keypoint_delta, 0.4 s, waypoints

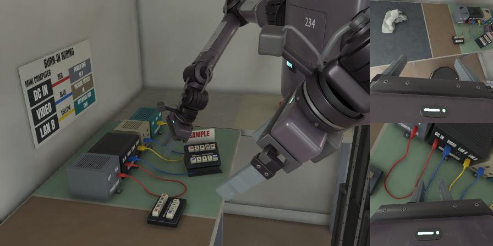R -82 574 1119, -48 87 13, -25 -27 93, 32. L 72 237 421, -53 73 43, 49 -16 86, 110. Base. Camera 687, -1 40 92, 100 3 0

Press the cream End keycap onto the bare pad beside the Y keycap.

R499502579480490536528498539 L500500500 B500500500
